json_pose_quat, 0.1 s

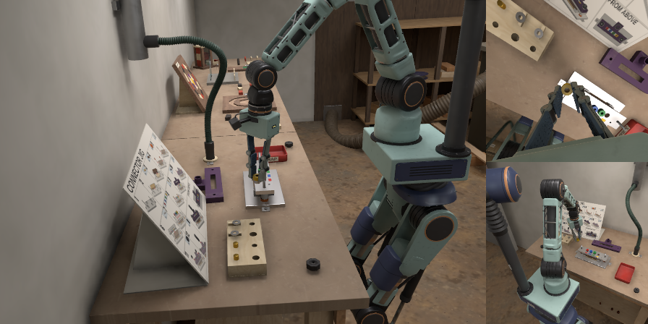R 465 114 990, 7 -5 -100, 76 -65 9, 22. Base. Camera 515 1208 1503, -1 -92 -40, -100 3 -5
{"arm": {"position": [0.465, 0.114, 0.990], "rotation": [0.038, 0.908, 0.418, 0.020], "gripper": 0.022}, "base": [0.000, 0.000, 0.000]}

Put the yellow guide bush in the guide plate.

{"arm": {"position": [0.457, 0.063, 0.992], "rotation": [0.048, 0.876, 0.480, 0.027], "gripper": 0.012}}
